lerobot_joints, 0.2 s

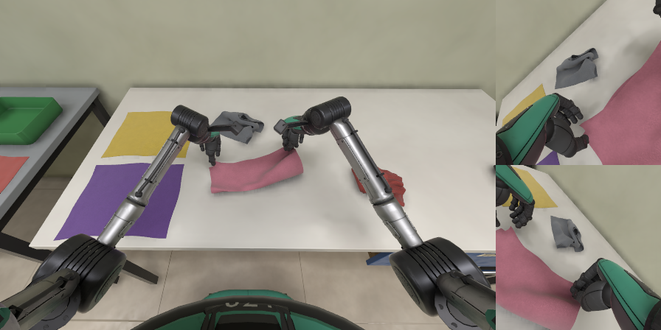R joints 28 18 -24 98 22 -78 8, 539 -126 888, -4 -1 -100, 95 31 -4, 0, tips 15 45 123, 22 49 125, 3 50 126, -13 47 121, -27 49 110. L joints 29 13 -27 92 12 -83 24, 530 108 850, -16 0 -99, -98 6 16, 30, tips 15 -25 124, 21 -70 126, 4 -69 126, -13 -70 122, -28 -72 109. Torso joints 311. Base. Head 0 49. Camera 104 0 1359, 61 0 -79, 0 -100 0
{"right_j1.pos": 27.7, "right_j2.pos": 18.3, "right_j3.pos": -23.7, "right_j4.pos": 98.1, "right_j5.pos": 22.5, "right_j6.pos": -78.1, "right_j7.pos": 8.5, "right_grip.pos": 0, "right_thumb_x.pos": 15.0, "right_thumb_y.pos": 44.8, "right_thumb_z.pos": 122.7, "right_index_x.pos": 21.8, "right_index_y.pos": 49.4, "right_index_z.pos": 125.4, "right_middle_x.pos": 3.2, "right_middle_y.pos": 50.4, "right_middle_z.pos": 125.7, "right_ring_x.pos": -12.7, "right_ring_y.pos": 46.9, "right_ring_z.pos": 121.2, "right_little_x.pos": -27.2, "right_little_y.pos": 49.3, "right_little_z.pos": 109.5, "left_j1.pos": 28.5, "left_j2.pos": 12.6, "left_j3.pos": -27.3, "left_j4.pos": 91.8, "left_j5.pos": 11.8, "left_j6.pos": -82.9, "left_j7.pos": 23.9, "left_grip.pos": 31, "left_thumb_x.pos": 14.9, "left_thumb_y.pos": -24.5, "left_thumb_z.pos": 124.3, "left_index_x.pos": 21.1, "left_index_y.pos": -69.6, "left_index_z.pos": 125.8, "left_middle_x.pos": 3.8, "left_middle_y.pos": -69.2, "left_middle_z.pos": 125.6, "left_ring_x.pos": -12.8, "left_ring_y.pos": -69.7, "left_ring_z.pos": 121.7, "left_little_x.pos": -27.7, "left_little_y.pos": -71.9, "left_little_z.pos": 109.3, "t1.pos": 310.6, "forward.pos": 0.0, "left.pos": 0.0, "turn_left.pos": 0.0, "pan.pos": 0.1, "tilt.pos": 48.7}

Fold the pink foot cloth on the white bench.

{"right_j1.pos": 26.9, "right_j2.pos": 18.8, "right_j3.pos": -23.4, "right_j4.pos": 100.9, "right_j5.pos": 22.6, "right_j6.pos": -79.9, "right_j7.pos": 9.2, "right_grip.pos": 0, "right_thumb_x.pos": 20.4, "right_thumb_y.pos": 77.6, "right_thumb_z.pos": 103.3, "right_index_x.pos": 18.6, "right_index_y.pos": 28.6, "right_index_z.pos": 114.3, "right_middle_x.pos": 4.7, "right_middle_y.pos": 38.5, "right_middle_z.pos": 119.2, "right_ring_x.pos": -12.7, "right_ring_y.pos": 46.7, "right_ring_z.pos": 121.1, "right_little_x.pos": -27.2, "right_little_y.pos": 49.2, "right_little_z.pos": 109.5, "left_j1.pos": 30.4, "left_j2.pos": 12.4, "left_j3.pos": -27.8, "left_j4.pos": 89.9, "left_j5.pos": 13.3, "left_j6.pos": -84.0, "left_j7.pos": 23.5, "left_grip.pos": 31, "left_thumb_x.pos": 14.8, "left_thumb_y.pos": -24.4, "left_thumb_z.pos": 124.3, "left_index_x.pos": 21.1, "left_index_y.pos": -69.6, "left_index_z.pos": 125.8, "left_middle_x.pos": 4.5, "left_middle_y.pos": -69.5, "left_middle_z.pos": 125.8, "left_ring_x.pos": -12.7, "left_ring_y.pos": -69.8, "left_ring_z.pos": 121.7, "left_little_x.pos": -27.8, "left_little_y.pos": -71.2, "left_little_z.pos": 109.5, "t1.pos": 310.4, "forward.pos": 0.0, "left.pos": 0.1, "turn_left.pos": 0.0, "pan.pos": 0.1, "tilt.pos": 48.7}
